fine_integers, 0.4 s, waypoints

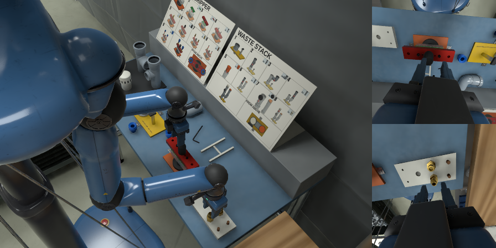R 311 -360 95, 0 0 -100, -16 -99 0, 36. L 405 -89 166, 0 0 -100, 27 96 0, 39. Base. Camera -120 -689 1204, 44 47 -77, 72 -69 0
31142,-35962,9495,-31269,2504,70,3555,40504,-8911,16578,4332,31107,22,3869,0,0,0

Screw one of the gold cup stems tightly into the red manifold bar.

31119,-35931,8664,-31286,2510,13,3555,39209,214,16579,-9587,29906,-13,3869,-1,4,1
